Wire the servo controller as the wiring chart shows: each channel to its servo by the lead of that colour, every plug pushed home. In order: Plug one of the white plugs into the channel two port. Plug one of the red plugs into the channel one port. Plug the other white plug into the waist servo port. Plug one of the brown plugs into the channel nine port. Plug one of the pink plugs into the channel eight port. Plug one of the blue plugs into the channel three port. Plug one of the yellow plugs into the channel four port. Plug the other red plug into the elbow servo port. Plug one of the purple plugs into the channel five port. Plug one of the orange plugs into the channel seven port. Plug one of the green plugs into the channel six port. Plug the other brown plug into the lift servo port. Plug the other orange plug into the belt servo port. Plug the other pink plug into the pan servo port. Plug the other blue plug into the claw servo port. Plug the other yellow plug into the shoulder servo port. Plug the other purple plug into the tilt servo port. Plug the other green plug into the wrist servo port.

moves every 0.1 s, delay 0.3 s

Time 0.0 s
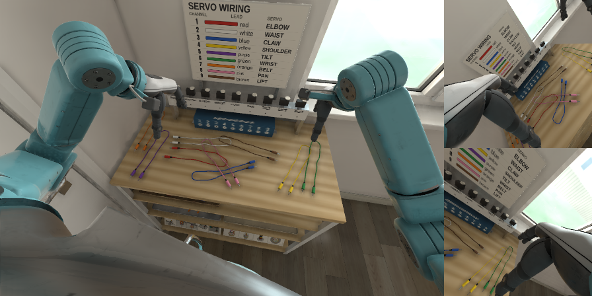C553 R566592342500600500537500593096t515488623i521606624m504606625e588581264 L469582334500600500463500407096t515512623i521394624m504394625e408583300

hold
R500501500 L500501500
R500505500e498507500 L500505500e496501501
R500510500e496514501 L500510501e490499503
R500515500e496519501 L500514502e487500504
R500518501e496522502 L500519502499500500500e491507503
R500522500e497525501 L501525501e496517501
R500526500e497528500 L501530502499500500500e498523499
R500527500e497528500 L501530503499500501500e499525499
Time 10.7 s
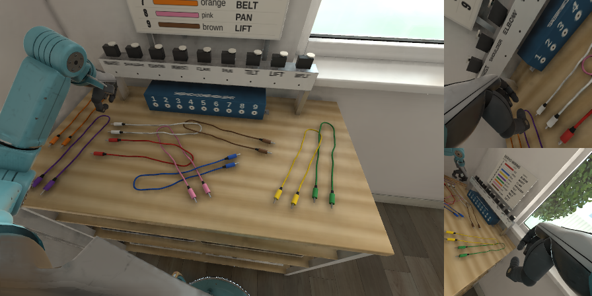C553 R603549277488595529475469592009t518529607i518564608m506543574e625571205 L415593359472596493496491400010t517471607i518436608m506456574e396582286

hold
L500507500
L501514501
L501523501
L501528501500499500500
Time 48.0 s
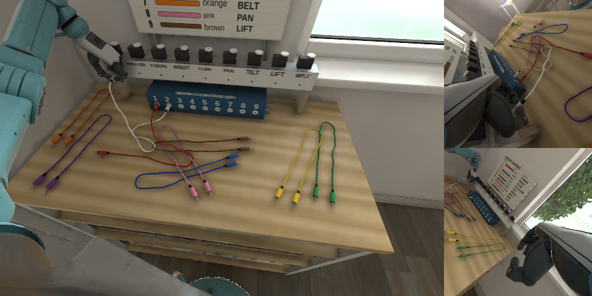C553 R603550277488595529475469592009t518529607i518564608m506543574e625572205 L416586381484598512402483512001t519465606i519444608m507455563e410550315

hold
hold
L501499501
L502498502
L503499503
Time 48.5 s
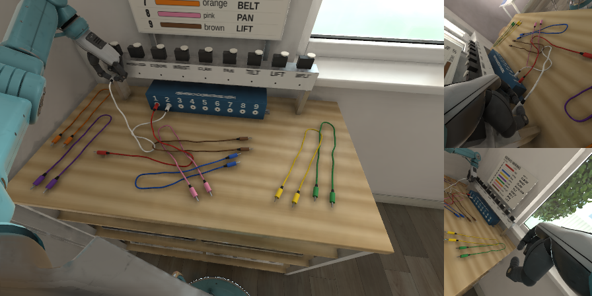C553 R603550277488595529475469592009t518529607i518564608m506543574e625572205 L416586381484598512402483512001t519465606i519444608m507455563e410550315

L502500504
L500500505
L500500504
L500500503503501500500
L499501503505502499500
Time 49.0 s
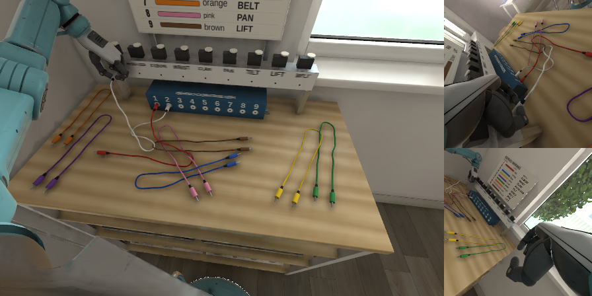C553 R603550277488595529475469592009t518529607i518564608m506543574e625572205 L416586383484598512402483512001t519465606i519444608m507455563e412547316

L499501502504502499500
L500500501503501500500t500494498
L500500501t500493497i502508495
Lt500491496i502509494
Lt500490496i502510494
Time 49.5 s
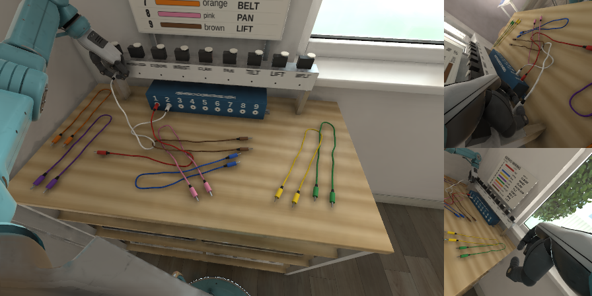C553 R603550277488595529475469592009t518529607i518564608m506543574e625572205 L416586384485597518402482513001t519465606i519444608m507455563e410549315

Lt500489495i502511493
L500500501501501499500t501485492i503514490
L499500501508504498500t502481489i505518487
L498499501515506498500t502480488i505519486
L498498501513505498500
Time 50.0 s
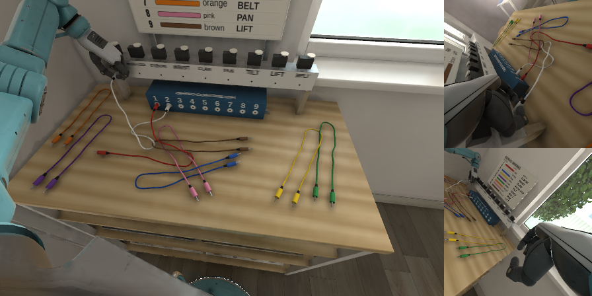C553 R603550277488595529475469592009t518529607i518564608m506543574e625572205 L416586384485597519402483514000t519465606i519444608m507455563e410550315

L499497503507503498500t501480488i505520485
L499497506
L499498507
L499498508501500500500
L499498509
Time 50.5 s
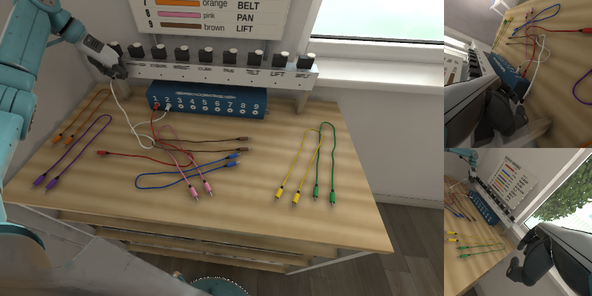C553 R603550277488595529475469592009t518529607i518564608m506543574e625572205 L416586386490593535403483518000t520464607i519444608m507455563e404555310

L499499508
Lt501480486i505520486
L499500506
hold
hold
